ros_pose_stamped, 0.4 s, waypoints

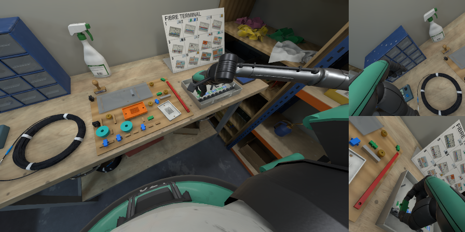R 443 -264 985, 6 -21 -98, 99 16 3, 10, tips 15 29 124, 16 64 125, 6 45 63, -10 42 56, -22 42 51. L 361 378 1302, 0 -1 -100, -99 -16 0, 96, tips 15 12 123, 21 -106 124, 4 -106 125, -13 -107 122, -28 -104 102. Base. Head -18 52. Camera 94 -23 1365, 54 -19 -82, -30 -95 2
right_pose: {position: {x: 0.4435, y: -0.2637, z: 0.9854}, orientation: {x: 0.646, y: 0.755, z: -0.061, w: 0.093}}
right_gripper: {position: 0.0101}
right_thumb: {thumb_x: 0.0147, thumb_y: 0.0293, thumb_z: 0.1238}
right_index: {index_x: 0.0156, index_y: 0.0640, index_z: 0.1248}
right_middle: {middle_x: 0.0063, middle_y: 0.0449, middle_z: 0.0627}
right_ring: {ring_x: -0.0099, ring_y: 0.0420, ring_z: 0.0561}
right_little: {little_x: -0.0218, little_y: 0.0417, little_z: 0.0509}
left_pose: {position: {x: 0.3608, y: 0.3777, z: 1.3016}, orientation: {x: 0.763, y: -0.647, z: 0.003, w: 0.002}}
left_gripper: {position: 0.0960}
left_thumb: {thumb_x: 0.0151, thumb_y: 0.0120, thumb_z: 0.1231}
left_index: {index_x: 0.0211, index_y: -0.1057, index_z: 0.1242}
left_middle: {middle_x: 0.0040, middle_y: -0.1062, middle_z: 0.1253}
left_ring: {ring_x: -0.0125, ring_y: -0.1069, ring_z: 0.1215}
left_little: {little_x: -0.0281, little_y: -0.1044, little_z: 0.1022}
base: {forward: 0.0000, left: 0.0000, turn_left: 0.000}
head: {pan: -0.307, tilt: 0.906}

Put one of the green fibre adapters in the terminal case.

right_pose: {position: {x: 0.4522, y: -0.2955, z: 0.9533}, orientation: {x: 0.648, y: 0.751, z: -0.070, w: 0.106}}
right_gripper: {position: 0.0000}
right_thumb: {thumb_x: 0.0161, thumb_y: 0.0451, thumb_z: 0.1190}
right_index: {index_x: 0.0176, index_y: 0.0496, index_z: 0.1201}
right_middle: {middle_x: 0.0063, middle_y: 0.0447, middle_z: 0.0629}
right_ring: {ring_x: -0.0104, ring_y: 0.0416, ring_z: 0.0566}
right_little: {little_x: -0.0214, little_y: 0.0417, little_z: 0.0508}
left_pose: {position: {x: 0.3610, y: 0.3779, z: 1.3015}, orientation: {x: 0.763, y: -0.647, z: 0.003, w: 0.002}}
base: {forward: 0.0002, left: 0.0000, turn_left: 0.000}
